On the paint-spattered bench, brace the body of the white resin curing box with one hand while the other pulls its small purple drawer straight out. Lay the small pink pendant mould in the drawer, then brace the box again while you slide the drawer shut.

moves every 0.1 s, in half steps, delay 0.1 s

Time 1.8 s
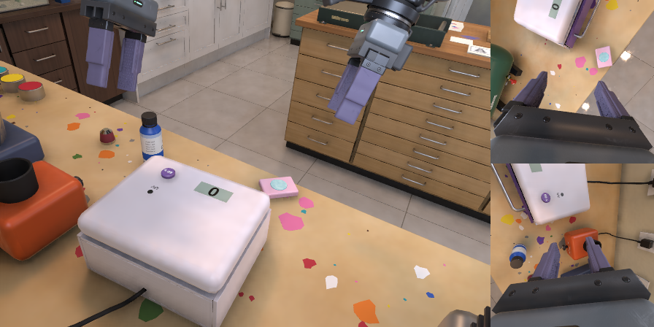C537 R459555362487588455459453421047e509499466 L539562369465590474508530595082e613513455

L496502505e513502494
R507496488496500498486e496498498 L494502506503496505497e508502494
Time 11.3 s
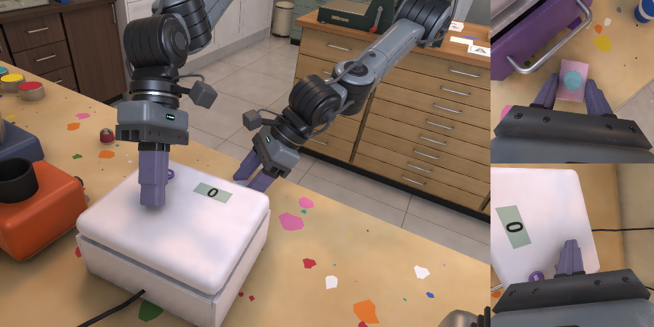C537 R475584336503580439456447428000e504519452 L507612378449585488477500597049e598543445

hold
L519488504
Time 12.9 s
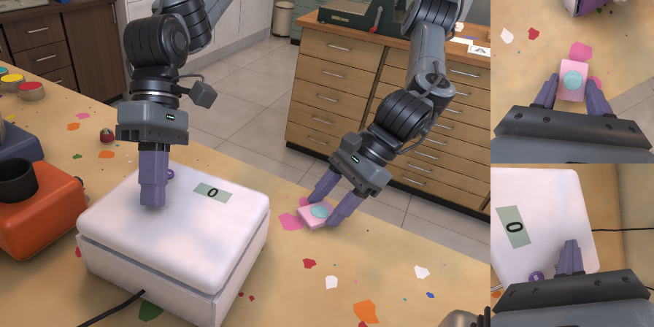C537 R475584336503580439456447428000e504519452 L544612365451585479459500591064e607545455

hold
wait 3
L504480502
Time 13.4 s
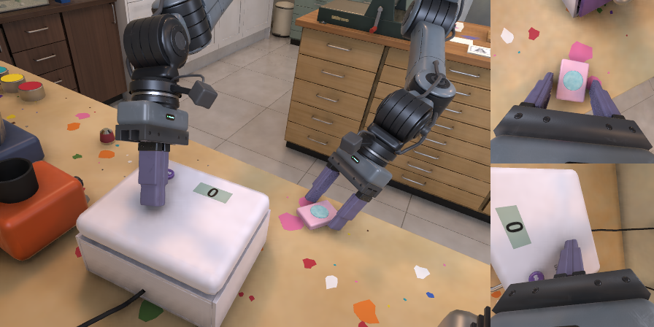C537 R475584336503580439456447428000e504519452 L544612365451585479459500591066e607545455

L503460505499500498496
L489446509491506494500
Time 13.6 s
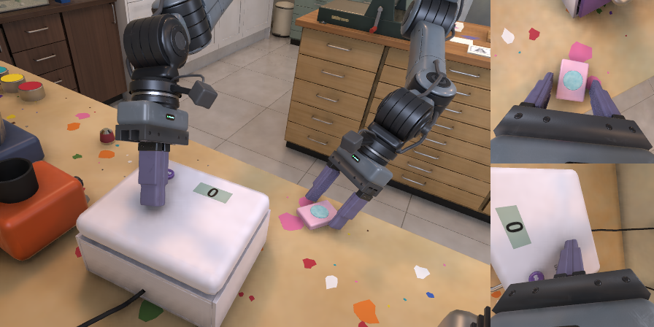C537 R475584336503580439456447428000e504519452 L544608365452585478459500591066e606544457

L471442514483516489487
L445456518473524482500e543506488
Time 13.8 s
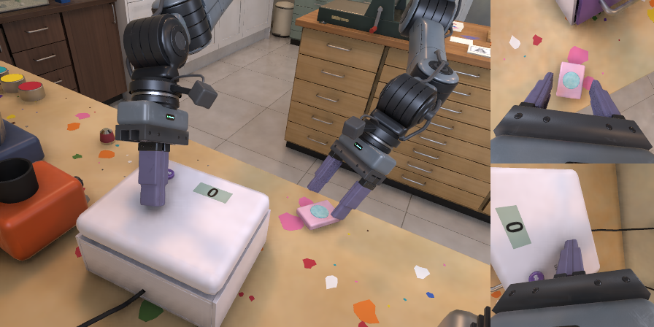C537 R475584336503580439456447428000e504519452 L542602366453585476462505592066e609545458

L420474520464530476478e547508462
L410484524462534472500e543506428
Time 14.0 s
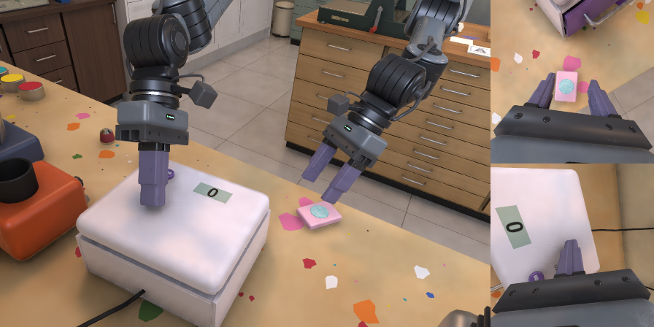C537 R475584336503580439456447428000e504519452 L535598368457586471473519594046e614545454

L411484526461534471491e526498396
L413484525463534470500e498488381
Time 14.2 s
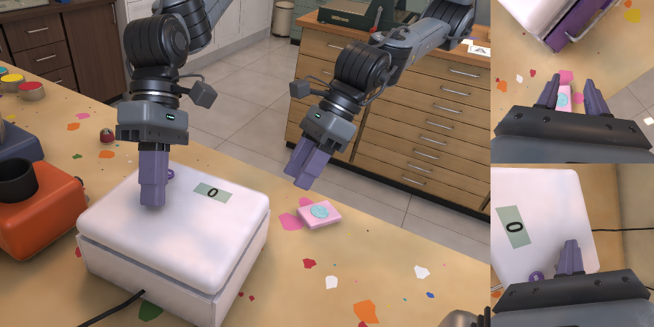C537 R475584336503579439456447428000e504519452 L525596370462585464488535593037e617545443

L413486525466534467492e464478385
L415488523468532466500e435470399
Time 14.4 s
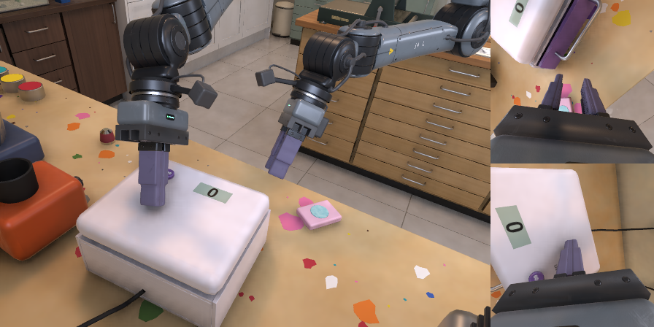C537 R475584336503579439456447428000e504519452 L515594373467584456505548588029e613543430

L418492518469530468500e419466422
L438506505480522477500e432474459
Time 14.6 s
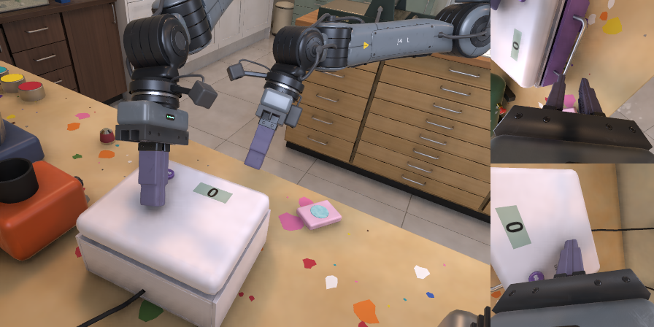C537 R475584336503580439456447428000e504519452 L506593375472582449522557579027e605539421

L467518493489510488500
L488516496497504495500
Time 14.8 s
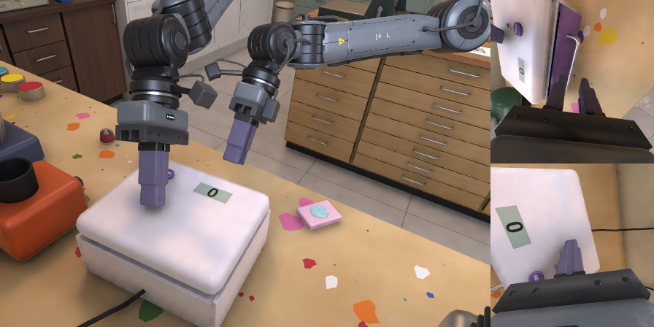C537 R475584336503580439456447428000e504519452 L500594374475580446532560574027e599537419

L496504501
hold
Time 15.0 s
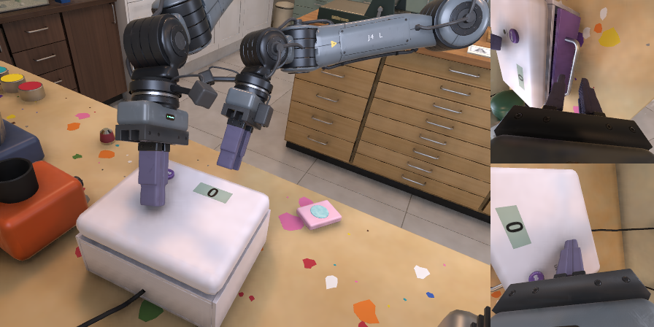C537 R475584336503580439456447428000e504519452 L499595374476580445533560573027e599537419

hold
hold
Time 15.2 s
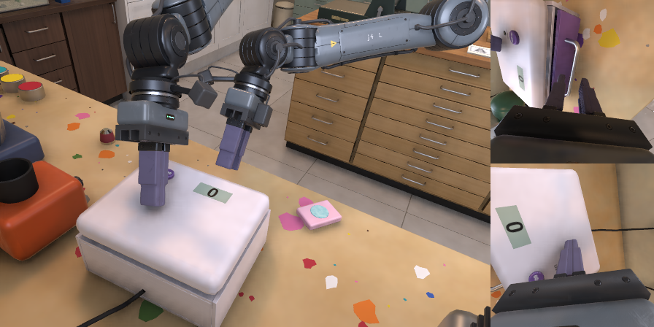C537 R475584336503580439456447428000e504519452 L499595374476580445533560573027e599537419

hold
L497514492
L494528484500502500500
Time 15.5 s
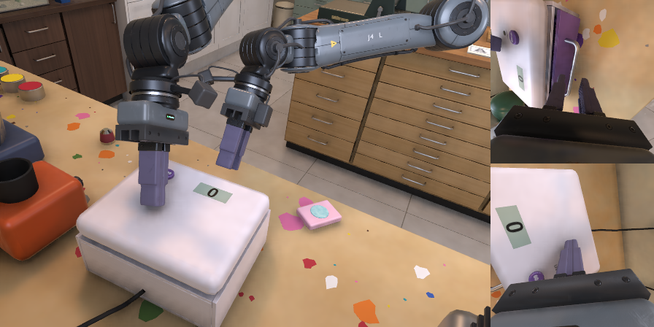C537 R475584336503580439456447428000e504519452 L499595374475580445533560573027e598537419

L492534481
L492534481
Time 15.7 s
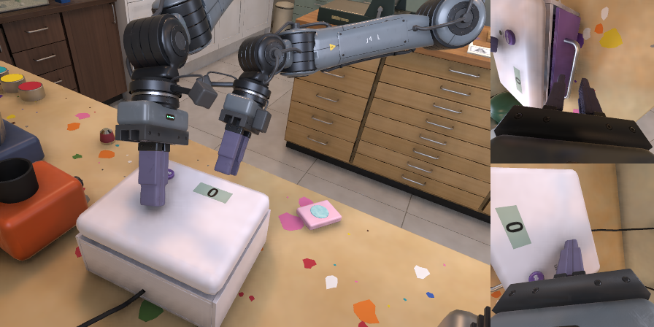C537 R475584336503580439456447428000e504519452 L498599371475580445534560573027e596537420

L491528482
L493522486501500502473
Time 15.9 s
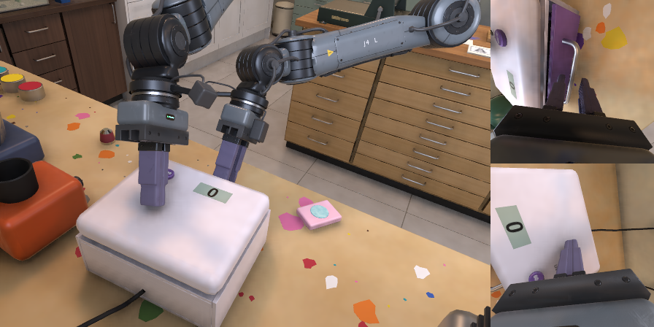C537 R475584336503580439455447428000e504519452 L497603369475580445534560572027e594537421

L494514492
L501508497
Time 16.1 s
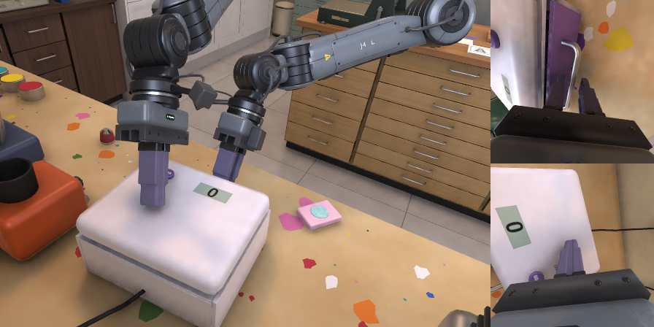C537 R475584336503580439455447428000e504519452 L496605368475580446533560573027e592536421

hold
hold
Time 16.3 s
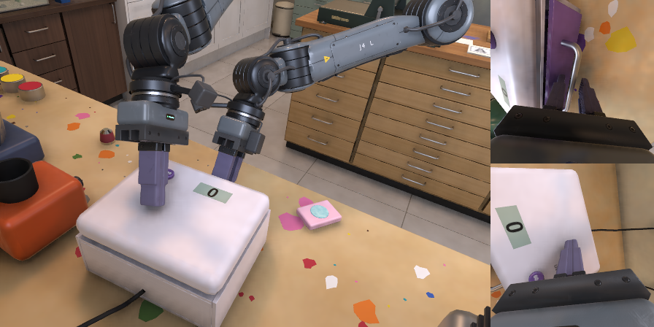C537 R475584336503580439455447428000e504519452 L496605367475580446533560573022e593536421

hold
L501502504
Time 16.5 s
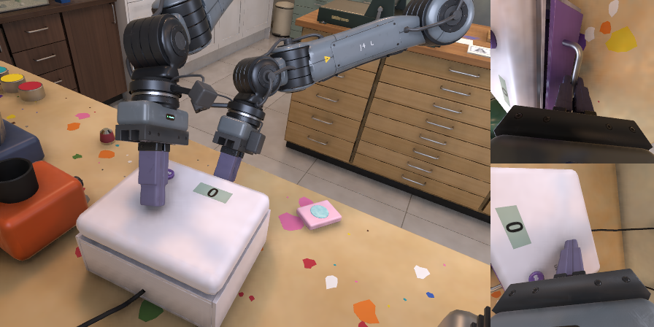C537 R475584336503580439456447428000e504519452 L496605367474580446533560573009e593536421

L507502517
L514502532
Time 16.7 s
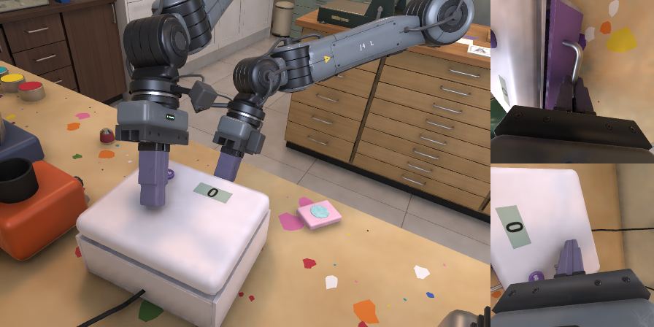C537 R475584336503580440455447428000e504519452 L496605368474580446533560573009e593537422

L521502546e528510503
L525502555
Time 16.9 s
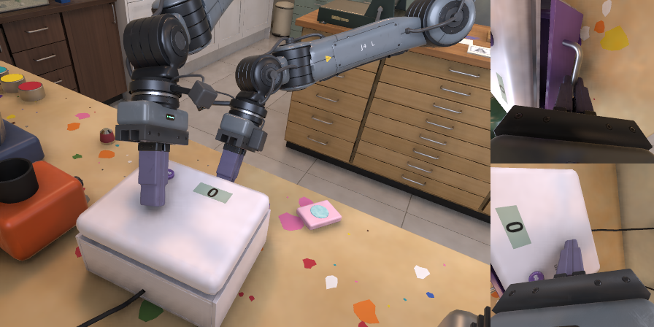C537 R475584336503580439456447428000e504519452 L498605372475580445533560573009e597538422

L528502560
L528502560
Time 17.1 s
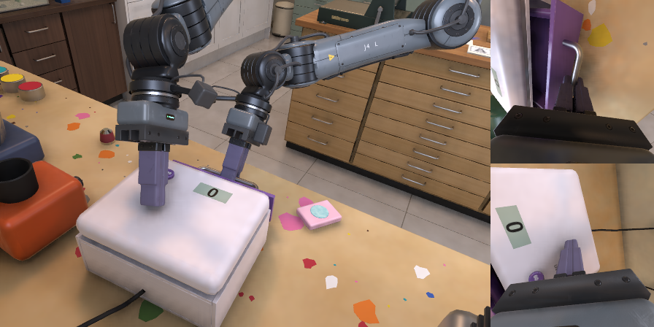C537 R475584336503580439456447428000e504519452 L501605378475580445533560573009e600539423

L528502560
L526502557e524506501
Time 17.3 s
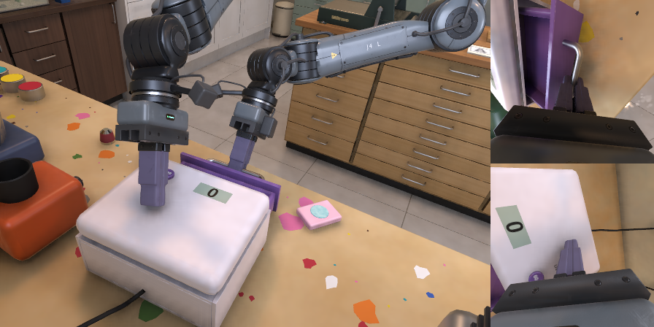C537 R475584336503580439456447428000e504519452 L504605385475580445533560573009e603540425

L522502548
L515502533502502499517
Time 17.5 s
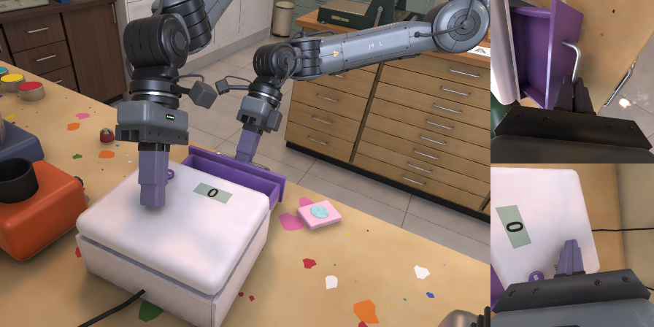C537 R475584336503579439456447428000e504519452 L507605390475580445533560573009e606541424

L508502519
L503502508
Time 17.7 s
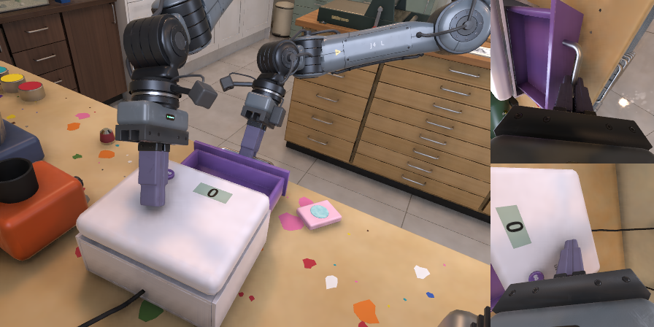C537 R475584336503579439456447428000e504519452 L508605393475580445533560573009e606541424

hold
hold
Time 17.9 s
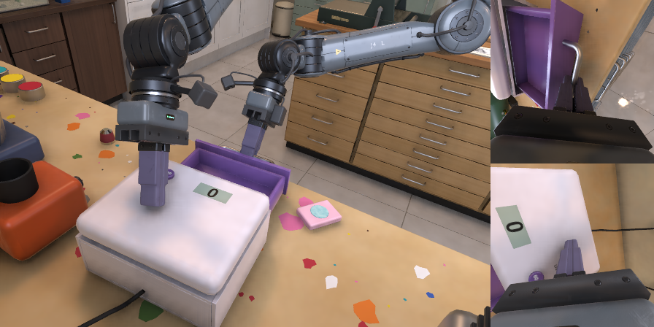C537 R475584336503580439456447428000e504519452 L508605393475580445533560573011e606541424

L501500502
hold
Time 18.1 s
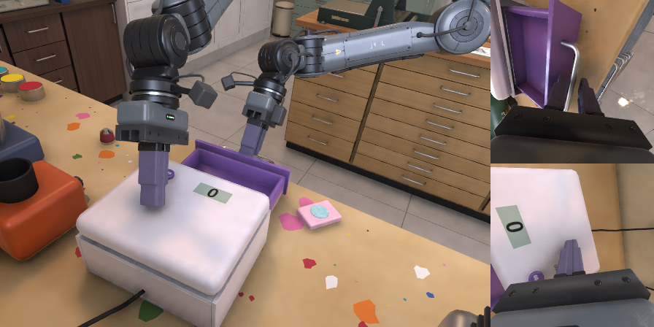C537 R475584336503579439456447428000e504519452 L508605394475580446533560573026e606541425

hold
R502502506 L505484511
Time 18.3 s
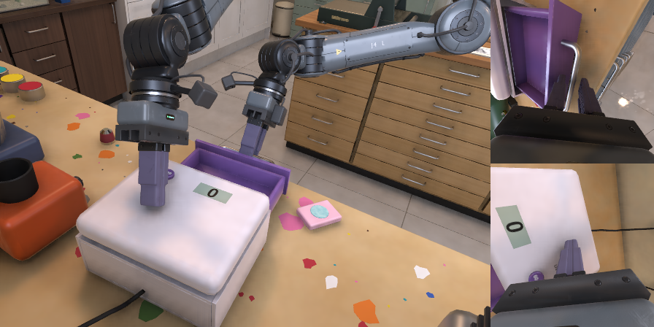C537 R475584336503579439456447428000e504519452 L508605394475580446534560573026e607541424

R502492506 L513466523501498502506
R502482503 L528456517506492508500
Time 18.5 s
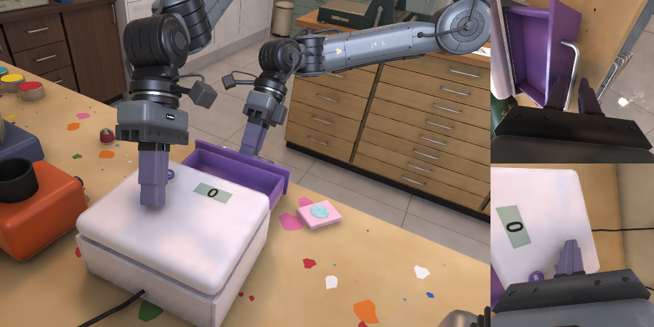C537 R475584337503580440455447428000e504520453 L509603395475580446533560573026e608541423

R502476499 L542456501513486516517
R502478499 L550474471523478523500e583510524
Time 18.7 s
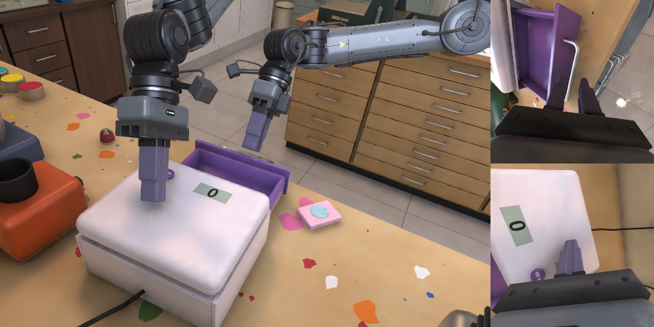C537 R475581337503580440455447428000e505520453 L513598397473581448528559576037e614541422

R500482500e498504504 L551494451528474527510e587516562
R500488500e495504503 L554500440529472529500e573518584
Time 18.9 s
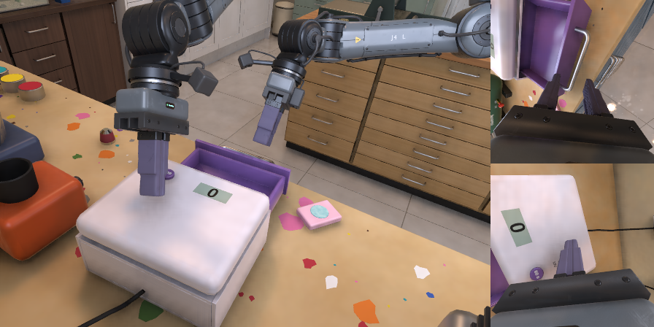C537 R475579337503580440455448428000e505521453 L518595393470583453515553583049e623543429

L552500441529470529500e546514597
L554500440529472526511e512510600
